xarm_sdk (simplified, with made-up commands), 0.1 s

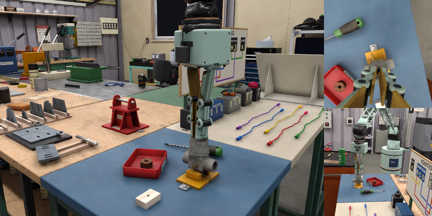R 815 -491 137, 0 0 -100, -38 -92 0, 8. Camera 273 -836 359, 73 63 -25, 65 -76 -1
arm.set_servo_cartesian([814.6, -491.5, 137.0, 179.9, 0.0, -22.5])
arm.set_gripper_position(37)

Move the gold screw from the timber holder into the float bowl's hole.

arm.set_servo_cartesian([814.6, -491.3, 137.3, 180.0, -0.2, -22.8])
arm.set_gripper_position(34)
